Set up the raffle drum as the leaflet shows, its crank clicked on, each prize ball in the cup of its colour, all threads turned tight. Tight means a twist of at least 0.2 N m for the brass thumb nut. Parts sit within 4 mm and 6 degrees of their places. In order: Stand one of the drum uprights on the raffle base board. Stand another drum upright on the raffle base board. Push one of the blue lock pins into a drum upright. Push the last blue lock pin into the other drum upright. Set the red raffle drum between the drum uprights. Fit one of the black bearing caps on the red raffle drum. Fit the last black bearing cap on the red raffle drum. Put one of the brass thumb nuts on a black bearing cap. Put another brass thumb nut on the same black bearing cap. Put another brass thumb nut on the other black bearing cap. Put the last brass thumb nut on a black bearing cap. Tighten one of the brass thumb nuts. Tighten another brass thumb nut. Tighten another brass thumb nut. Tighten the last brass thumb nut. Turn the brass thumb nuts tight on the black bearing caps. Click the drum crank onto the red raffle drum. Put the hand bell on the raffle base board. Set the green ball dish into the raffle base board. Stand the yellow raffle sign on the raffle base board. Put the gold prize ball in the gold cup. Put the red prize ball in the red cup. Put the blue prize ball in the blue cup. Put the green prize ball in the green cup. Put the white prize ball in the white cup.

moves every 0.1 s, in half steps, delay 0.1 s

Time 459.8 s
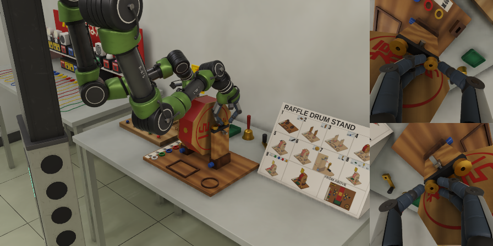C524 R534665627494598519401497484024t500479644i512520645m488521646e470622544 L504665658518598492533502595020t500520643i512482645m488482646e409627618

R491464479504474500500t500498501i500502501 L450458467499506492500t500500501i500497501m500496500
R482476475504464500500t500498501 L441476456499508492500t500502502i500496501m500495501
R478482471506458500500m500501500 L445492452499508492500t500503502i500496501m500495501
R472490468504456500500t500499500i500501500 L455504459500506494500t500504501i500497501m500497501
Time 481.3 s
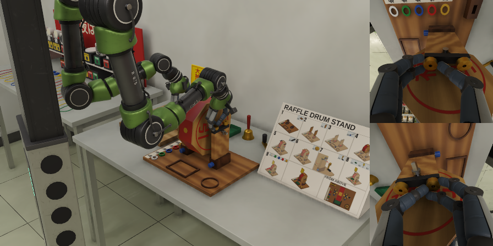C524 R523666617483597519424500435003t500487641i512520646m488495637e463626530 L494666648515597479580501560021t500519643i512479646m488482646e395627612

R496504494500524500500t500525487m500493497
R496504494500536500500
R496504494500544500500
R496504494500548500500 Lt500499500
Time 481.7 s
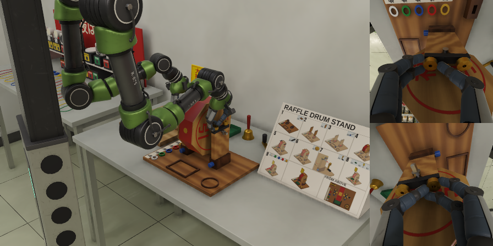C524 R524666617486597521417500444002t500487642i512520646m488493638e462626530 L494666648515597479580501560021t500519643i512479646m488482645e395627612

R496504494500550500500
R494504494500546500500
R494504494500536500500 Lm500501500
R494504494500526500500
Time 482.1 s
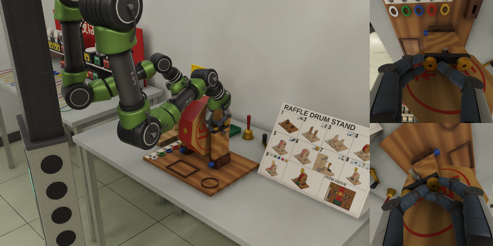C524 R524666617491597524405500468002t500487642i512520646m488493638e461626529 L494666648515597479580501560021t500519643i512479646m488481645e395627612

R496504494500520500500 Lt500499500
R496504494500518500500
R494504494500518500500
R494504494500516500500
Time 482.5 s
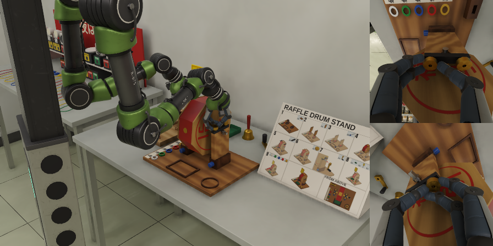C524 R524666617495597525402500480002t500487642i512520646m488493638e460626530 L494666648515597479580501560021t500519643i512479646m488482645e395627612

R498498498500496500500
hold
hold
hold
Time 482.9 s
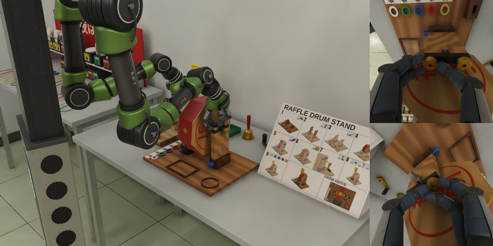C524 R524666617495597525402499482002t500487642i512520646m488493638e460626530 L494666648515597479580501560021t500519643i512479646m488482645e395627612

hold
R496500494t500516493i500480493m500496498
R494500494502498500500t500503499i500496499m500499500
Rt500499500i500501500m500501500
R494502494502496500500t500498500i500503500m500503500
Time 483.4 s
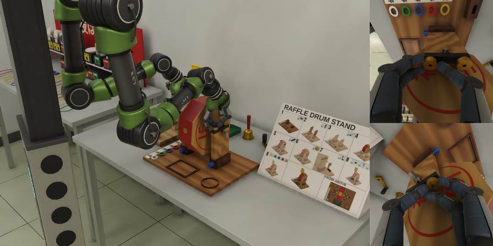C524 R524666617494597525402499480003t500486643i512520646m488493639e460626530 L494666648515597479580501560021t500519643i512479646m488482645e395627612

R496502494500494500500t500498499i500504500m500504500
R498502496500490500500t500498500i500504500m500505501
R498500496500476500500t500498499i500501500
R498500498500460500500i500498500m500505502
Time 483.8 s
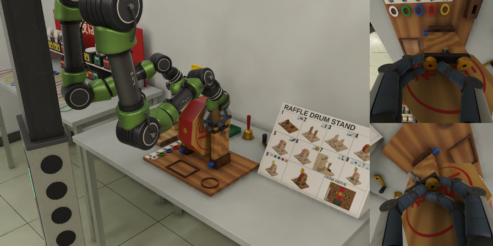C524 R523666617494597525403500477010t500482643i512524646m488494638e460626529 L494666648515597479580501560021t500519643i512479646m488482645e395627612

R498500498500450498500t500500499i500497500m500506502
R500500498500446498500t500502500m500507503
R500498498502444500500m500508503
R500498498502446500500t500502500m500508504
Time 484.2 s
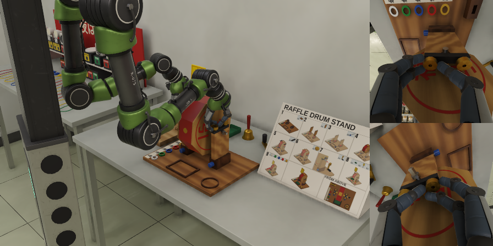C524 R523666617489597523411500455010t500482642i512522646m488495637e461626529 L494666648515597479580501560021t500519643i512479646m488482645e395627612

R498498496502460500500m500508504
R498498496i500498499m500509505
R498498496500490500500i500497499m500510505
Ri500496499
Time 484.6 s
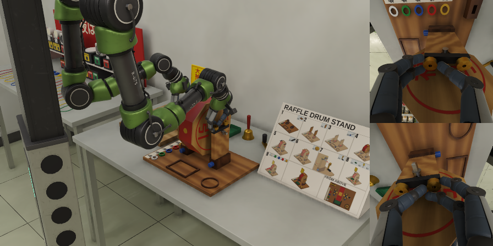C524 R523666617483597520424500435009t500483642i512524647m488495637e463626530 L494666648515597479580501560021t500519643i512479646m488482645e395627612

Rm500511506
Ri500495499m500512506
Rt500501504i500499500m500518511
R496500494t500496502i500497499m500515509
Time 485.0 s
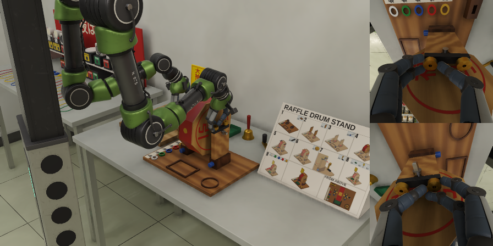C524 R524666617483597519425500434009t500483642i512524647m488495637e463626530 L494666648515597479580501560021t500519643i512479646m488482645e395627612

R493500492500500500500t500507497i500488496m500507505
Rt500521489i500477492m500497500
R493502492498502500500t500529483i500471488m500491496
R496500494500504500500 Lm500501501
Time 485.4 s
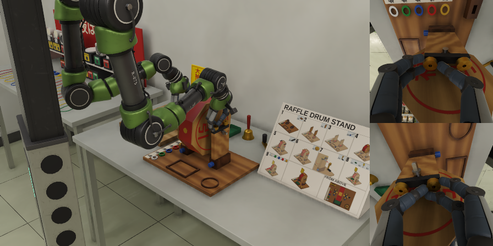C524 R523666617483597520425500434004t500486642i512521646m488494638e463626530 L494666648515597479580501560021t500519643i512479646m488482645e395627612

R496500494500514500500t500528484i500472488m500491495
R496498494500526500500 Lm500501500
R494498494500538500500i500472488 Lm500500499
R492500495500544500500t500526485
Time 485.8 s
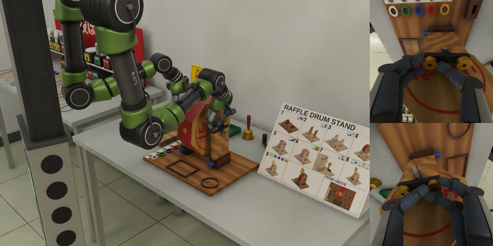C524 R524666617485597521419500442000t500488641i512520645m488491638e462626530 L494666648514597479580501560020t500518643i512479646m488483646e395627612

R492500495500548500500
R492500495500550500500m500493496
R492500495502550500500 Lt500500501
R492500497502550500500t500527485i500474489m500493496
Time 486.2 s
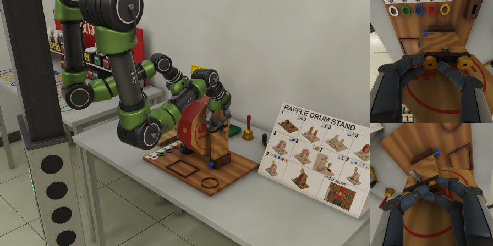C524 R524666616491597524406500465000t500488641i512518645m488491638e461626529 L494666648514597479580501560021t500518643i512479646m488482645e395627612

R490500499502542500500m500492495
Rt500522487i500486494m500492496 Lt500500499
Rt500516492i500492498m500494498
Rt500513495i500495499m500497500
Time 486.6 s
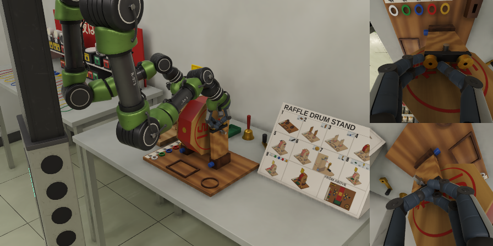C524 R524665616497597526401500486000t500497638i512501640m488488637e460626529 L494666648514597479580501559021t500519644i512479646m488482645e395627612

Rt500510497i500498500m500500501
Rt500507498i500500501m500501502 Lt500499500
R498498500500500500500t500503500i500503502m500504503
Rt500500501i500505502m500507504
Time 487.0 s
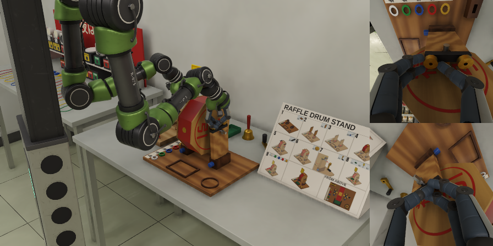C524 R524665616497596526401501487000t500496640i512502642m488489639e460626529 L494666648514597479580501559022t500519643i512479646m488482645e395627612

Rt500496503i500508503m500509505
Rt500495503i500507503m500509505
Rt500497503i500505503m500507505
Rt500497502
R494486496m500506504 L494482504t500498499
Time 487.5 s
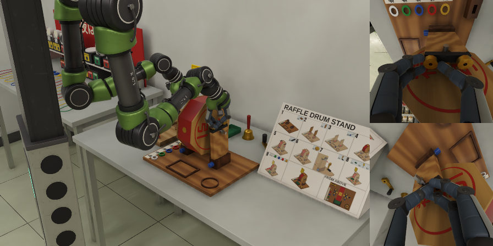C524 R525664615498597526401501487000t500496642i512505643m488491641e460626529 L494666648515597479580501560021t500519643i512479646m488482645e395627612

R491466487500498496500t500498501i500503502m500505503 L491458513500498498500
R480462471501498486500 L485438539502490494500
R467474452502498472500t500499501m500509503 L480434565505482488500t500501501m500497501
R458508443502496462500t500500501i500499500m500508503 L479440580509476483500t500504502i500499500m500496501
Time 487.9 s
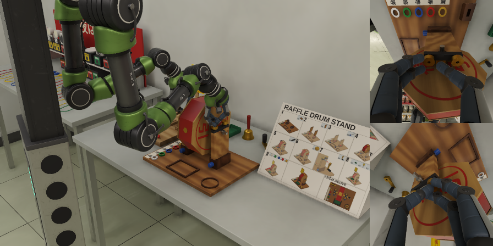C524 R523660613501596526401505486000t500496642i512507645m488491641e458627527 L493659652517596480579499562020t500518643i512479646m488482645e395627612

R456534445503492458500i500498499m500507503 L481454575511476483500t500505502m500496501
R470534464t500501500i500497499m500505503 L487472549t500504502
R483520483503496484500i500496498m500504502
R496506496t500501499 L501496508
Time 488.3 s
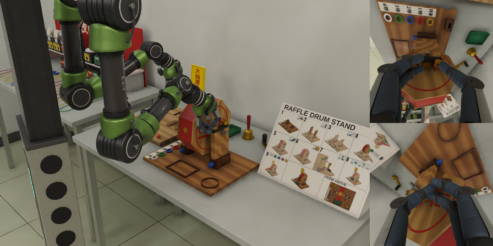C524 R517664605520594528405525484000t500498642i512507645m488493641e449627512 L490652663527595487570490570027t500522645i512478646m488478646e395627611

R500502500500500498500i500497499 Lt500501500
Rt500494502i500502501m500509504
Lm500499500
Rt500493503m500510505
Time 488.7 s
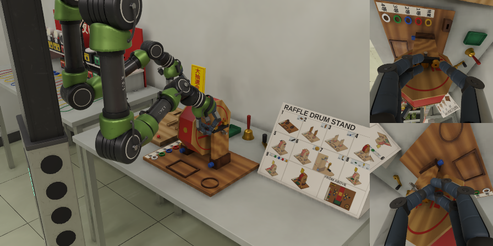C524 R518665605521594528405526484000t500497642i512507645m488493641e448627511 L491652664527596488570490570028t500524645i512478646m488478646e395627611

R496500496t500494502
R491514493501498492500t500493502m500511505
R483532485501494484500
R477558481502490476500t500493502
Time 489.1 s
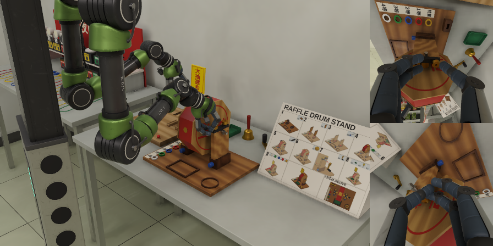C524 R517666605523593529406528483000t500496642i512508645m488493641e448627510 L490652664527596488570489570029t500524645i512478646m488477646e395627611

R475580480504484468500t500493502m500512505
R475592486504480466500
R475596492502474464500t500492502m500513505
R478590497500470466500
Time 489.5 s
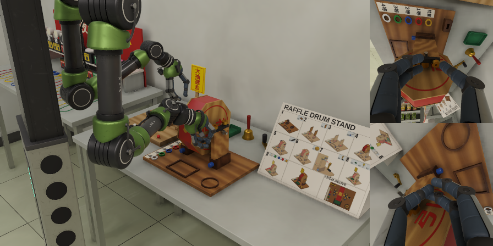C524 R514678602536587533414545476000t500496641i512508645m488493640e445626502 L490652663527596488570489570029t500524645i512478646m488477646e395627611

R478584499500466468500t500491504i500498501m500516507
R480574501498466472500t500491504
R480566503496466474500t500490504i500497501m500517508
R482558503495470480500t500491503i500497500m500517507
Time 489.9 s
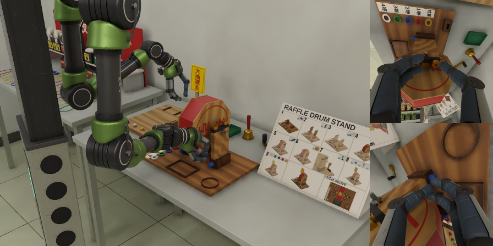C524 R511692602545580539429559461000t500495641i512507646m488493640e444625499 L490652664527596488570489570029t500524645i512478646m488477646e395627611

R486548505495474484500
R490538505495480488500i500498500
R492528505495484490500
R496518502
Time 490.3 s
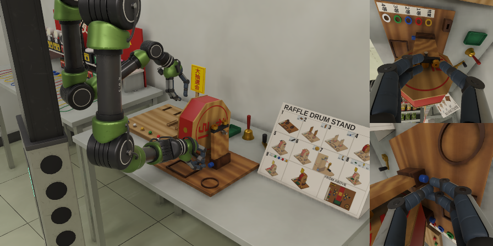C524 R509700603546577544441563450000t500495641i512505647m488493640e445626500 L490652664527596488570489570029t500524645i512478646m488477646e395627611

Rt500488504
Rt500489502i500497498m500515506
hold
Ri500497499
hold
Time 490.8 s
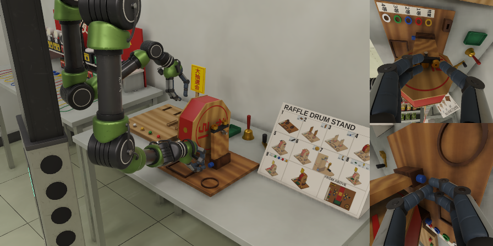C524 R509702604546577544444564448000t500494640i512503646m488492639e445626501 L490652664527596488570489570029t500524645i512478646m488477646e395627611

R500504500
R502514504
R507524508
R511530509
R513530511
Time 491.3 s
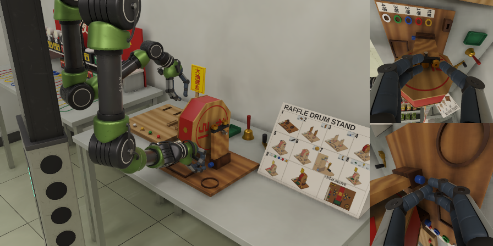C524 R509704604546577544444564448000t500494640i512503646m488492639e445626503 L490652664527596488570489570029t500524645i512478646m488477646e395627611

R513522511
R511512511
hold
hold
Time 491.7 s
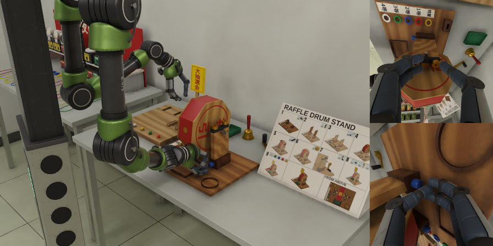C524 R511708606546577544444564448000t500494640i512503646m488492639e447627507 L490652664527596488570489570029t500524645i512478646m488477646e395627611

R500500500
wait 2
R500498498
R502498500t500490504m500517508
R504498502
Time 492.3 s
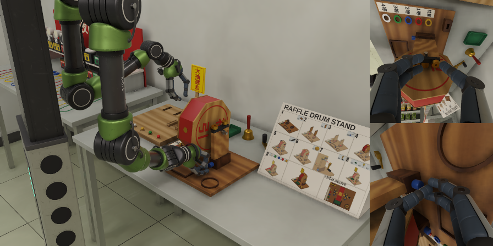C524 R512708607546577544444564448000t500494640i512503646m488492639e447627508 L490652664527596488570489570029t500524645i512478646m488477646e395627611

R506498506
R506498506
R507498508
R506500506
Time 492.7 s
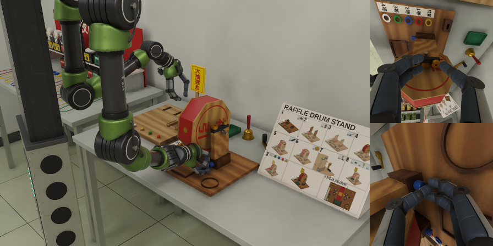C524 R513708608546577544444564448000t500494640i512503646m488492639e448627509 L490652664527596488570489570029t500524645i512478646m488477646e395627611

R504500504
hold
hold
hold
R500498500
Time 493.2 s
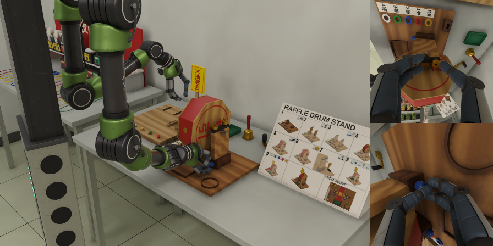C524 R514708608546577544444564448000t500494640i512503646m488492639e448627510 L490652664527596488570489570029t500524645i512478646m488477646e395627611

R502498502
R504500502
R504500504
hold
hold
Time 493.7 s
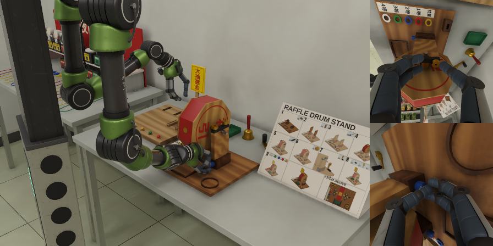C524 R515708609546577544444564448000t500494640i512503646m488492639e449627511 L490652664527596488570489570029t500524645i512478646m488477646e395627611

hold
hold
R485486487t500489504i500501500m500518508
R470468472t500483505i500509501m500526509
R465436462506500496500t500476505i500519501m500536509
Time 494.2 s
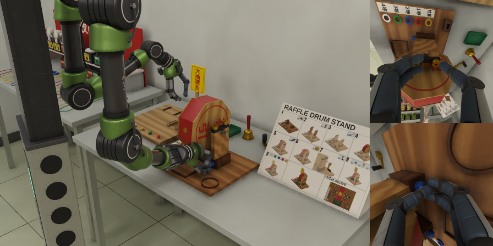C524 R515708609546577544444564448000t500494640i512503646m488492639e448627511 L490652664527596488570489570029t500524645i512478646m488477646e395627611

R476402464513500489500t500474504i500521500m500537507 L498498498
R490378473521500485500t500487501i500516500m500521501
R503366482523502484500m500508500
R511360491525502484500t500501500m500502500
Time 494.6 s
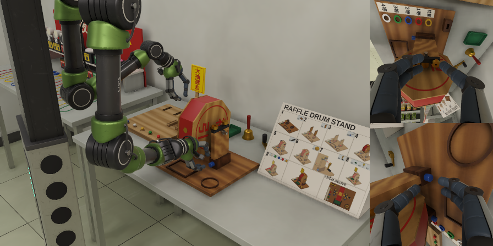C524 R511694603549572548447569451038t500469645i512522647m488527647e443625498 L490652664527596488570489570029t500524645i512478646m488477646e395627611

R516360501525502484500m500499500
R519360509525500486500t500502500
R521360517523500486500m500498500
R522362525523500486500
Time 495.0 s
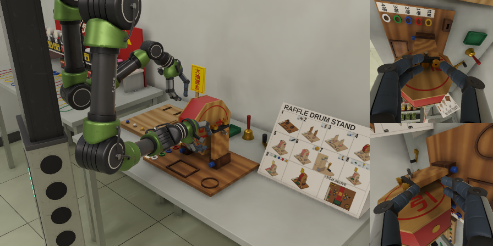C524 R513671603555561557452579462040t500470645i512526647m488529647e439623491 L490652664527596488570489570029t500524645i512478646m488477646e395627611

R524364530523500486500t500501501
R525366538523498486500m500499500
R525368544525498488500t500501500
R525370548525498488500t500501500m500499500
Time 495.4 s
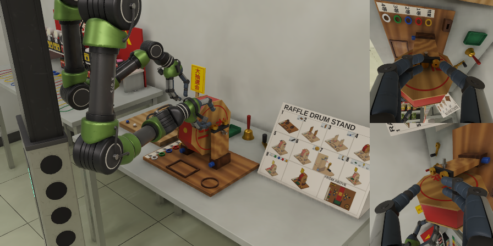C524 R517649608559549564458587473039t500471646i512526647m488528647e438623491 L490652664527596488570489570029t500524645i512478646m488477646e395627611

R523372551525498486500t500502500m500498500
R524372555525498486500t500501500
R524374557525498486500
R524374559527500486500
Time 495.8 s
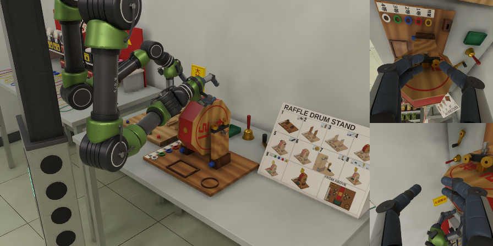C524 R522627617561535571464592485036t500473646i512526647m488526647e441625498 L490652664527596488570489570029t500524645i512478646m488477646e395627611

R524376559527500486500
R524376561527500488500
R524376561527500488500
R524376563527500488500
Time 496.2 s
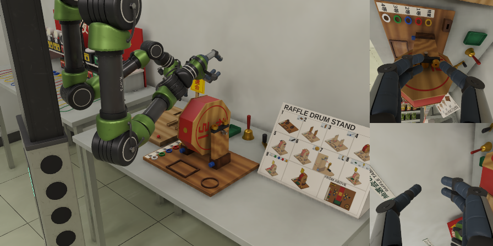C524 R526606627563519575471596499036t500473646i512526647m488526647e447627509 L490652664527596488570489570029t500524645i512478646m488477646e395627611

R524378565527500488500
R524378565527498488500
R524380565527498490500
R524382563525498490500
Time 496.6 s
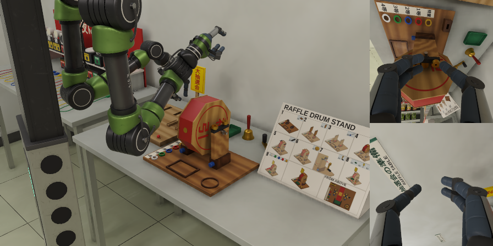C524 R530586638563504577477596514036t500473646i512526647m488526647e455627524 L490652664527596488570489570029t500524645i512478646m488477646e395627611

R522390559524500492500
R519402551520500493500
R515416543516500493500
R512434531512498495500
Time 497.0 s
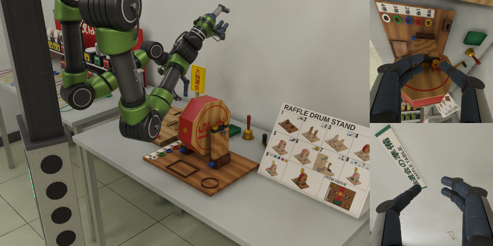C524 R534567649563490577481594527036t500473646i512526647m488526647e462624539 L490652664527596488570489570029t500524645i512478646m488477646e395627611

R507450522508498495500
R505470512
R502484504
R500494500502500500500
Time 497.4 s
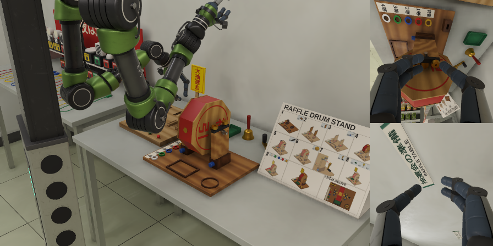C524 R536558654562484577484593532036t500473646i512526647m488526647e465622546 L490652664527596488570489570029t500524645i512478646m488477646e395627611

hold
R498498496
hold
hold
hold
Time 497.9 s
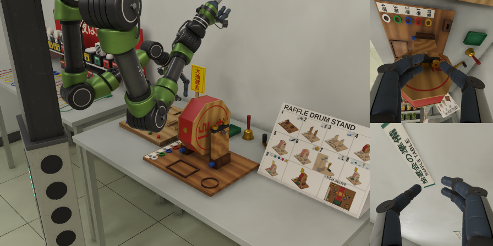C524 R536558654562484577484593533036t500473646i512526647m488526647e466622547 L490652664527596488570489570029t500524645i512478646m488477646e395627611

R498498494
hold
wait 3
B499498504
B498494511
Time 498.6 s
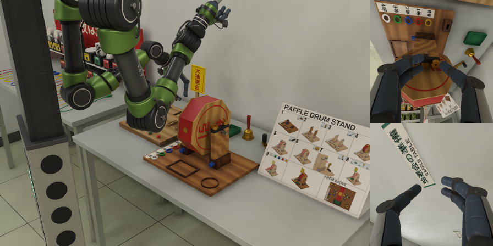C524 R536557654562484577484593533036t500473646i512526647m488526647e465622547 L490652664527596488570489570029t500524645i512478646m488477646e395627611

B497489520
B496485529
B495481537
B494478543
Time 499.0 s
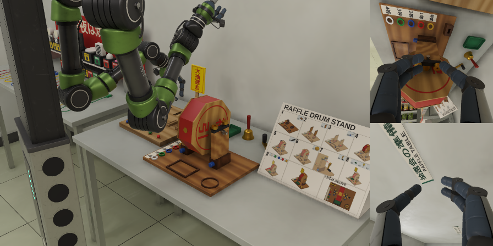C524 R531558657558484580482593532036t500473646i512526647m488526647e467622545 L485652664528595489566490574029t500524645i512478646m488477646e393627606

B493474550
B492471557
B491467563
B491465568
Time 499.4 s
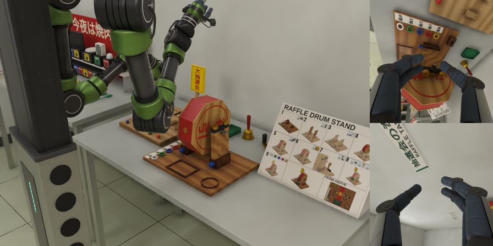C524 R518558662545484588478593529036t500473646i512526647m488526647e470622543 L471652663529596493554490583029t500524645i512478646m488477646e389627592

B491462573
B490460577
B490458580
B490458581
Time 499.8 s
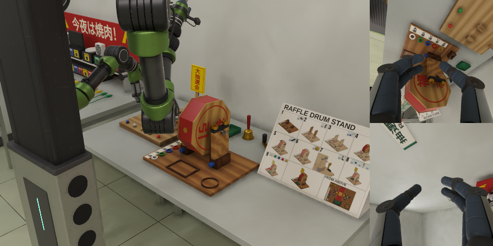C524 R497557667525484595472593523036t500473646i512526647m488526647e476622541 L451652658530595500535489593029t500524645i512478646m488477646e386627571

B490457583
B489457583
B489457583
B490458582
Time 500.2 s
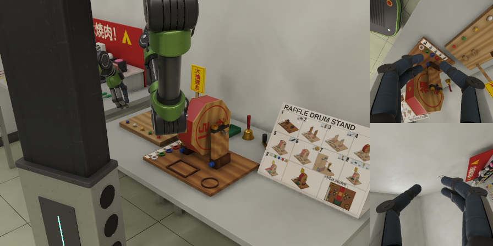C524 R473558667501484599467593516036t500473646i512526647m488526647e484622539 L430652647529595507511489599029t500524645i512478646m488477646e389627547

B490459580
B490460576
B491462572
B491464569
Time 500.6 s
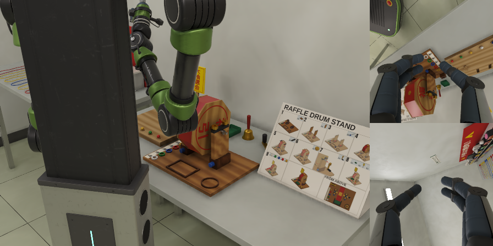C524 R450557661477484596464593507036t500473646i512526647m488526647e491622540 L413652631526595514487489599029t500524645i512478646m488477646e397627524

B492467564
B492471557
B493474550
B494478544
